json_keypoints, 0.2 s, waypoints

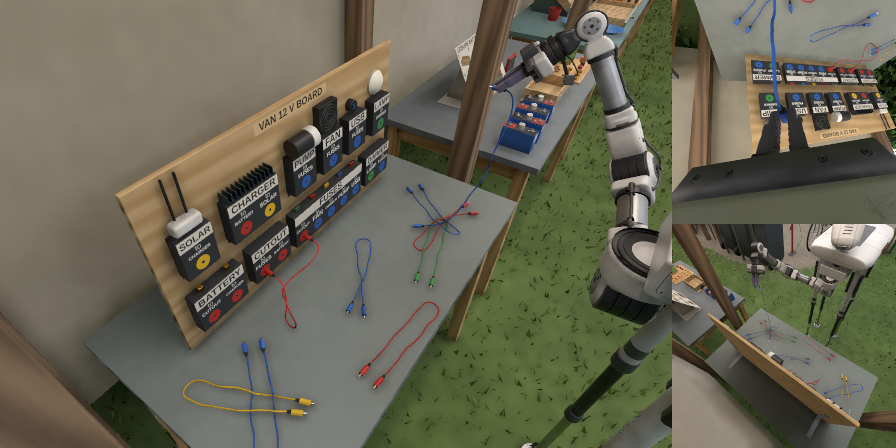R 668 -352 464, 64 32 -69, -45 90 0, 12. Base. Camera 383 732 946, 45 -58 -68, -80 -60 -1
{"arm": {"points": [590.6, -390.7, 547.1, 674.9, -366.3, 463.7, 660.8, -338.0, 463.8]}, "base": [0.0, 0.0, 0.000]}

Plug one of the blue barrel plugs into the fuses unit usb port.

{"arm": {"points": [567.1, -401.4, 601.6, 652.4, -373.7, 521.4, 644.2, -355.4, 521.4]}}
